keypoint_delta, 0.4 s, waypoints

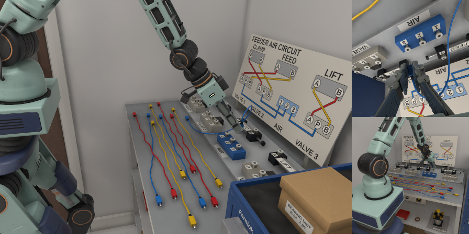R 198 378 748, 61 79 2, -4 0 100, 12. Base. Camera 504, 1 43 90, 100 -2 0

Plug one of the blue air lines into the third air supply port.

R502532501499500511500500488 B500500500
